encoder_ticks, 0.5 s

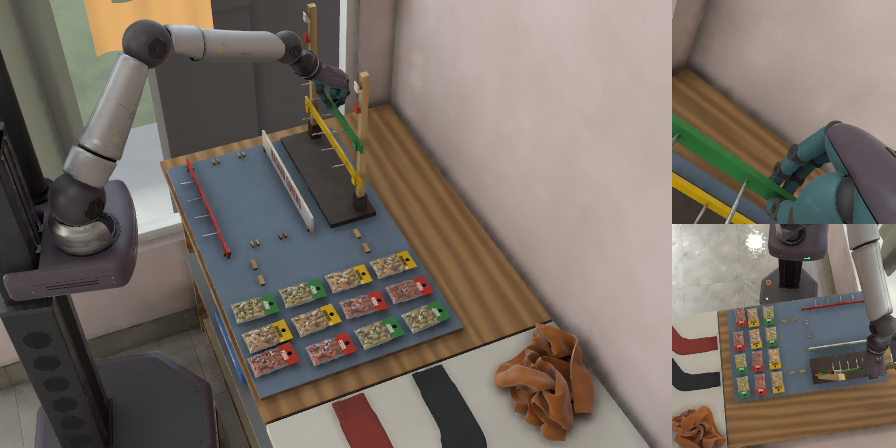R joints -44 46 -21 67 2 31 19, 663 343 262, 4 -1 -100, 97 22 4, 4, tips 15 37 125, 24 55 126, 6 55 125, -10 43 56, -22 42 51. Torso joints 732. Base. Camera 360 -1272 1501, 14 69 -72, 98 -18 1
1553,2576,1810,2808,2076,2406,2263,4,15,37,125,24,55,126,6,55,125,-10,43,56,-22,42,51,732,0,0,2048

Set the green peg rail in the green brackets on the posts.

1644,2401,1956,3041,2142,2284,2105,34,15,22,125,24,71,125,6,72,125,-10,41,62,-21,39,58,732,0,0,2048
